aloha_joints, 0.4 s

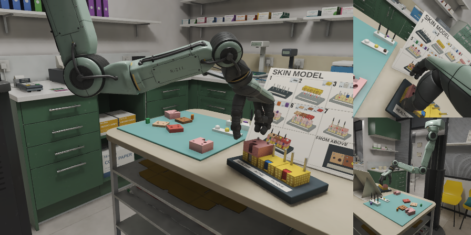R joints 50 6 101 20 -76 -34, 471 -340 103, 0 -1 -100, 96 -27 0, 75, tips 20 9 149, 31 103 150, 8 103 150, -13 48 79. Torso joints 813. Base. Camera -218 -681 347, 71 65 -27, 67 -74 1
[0.878, 0.110, 1.763, 0.355, -1.326, -0.601, 0.65, 0.020, 0.009, 0.149, 0.031, 0.103, 0.150, 0.008, 0.103, 0.150, -0.013, 0.048, 0.079, 0.813, 0.000, 0.000, 0.000]

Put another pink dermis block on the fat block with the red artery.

[0.715, 0.081, 1.827, 0.403, -1.400, -0.684, 0.65, 0.020, 0.009, 0.149, 0.031, 0.103, 0.150, 0.008, 0.104, 0.150, -0.013, 0.048, 0.079, 0.813, 0.000, 0.000, 0.000]
